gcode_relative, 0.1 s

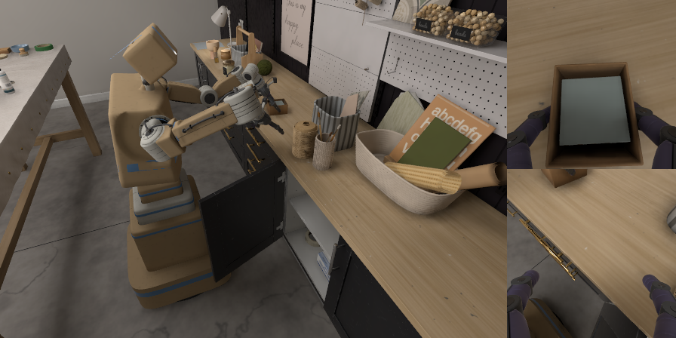R 519 -54 785, 46 42 -78, 67 -74 0, 126, tips 0 -72 146, 0 71 146. L 685 214 755, 56 -12 -82, -21 -98 0, 78, tips 0 49 146, 0 -46 147. Camera 76 -1112 1428, 26 75 -60, 94 -35 -3

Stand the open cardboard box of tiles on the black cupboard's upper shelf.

T2 G91 G1 X0.1 Y0.1 Z3.0 A0.0 B0.0 C0.0 S62.7
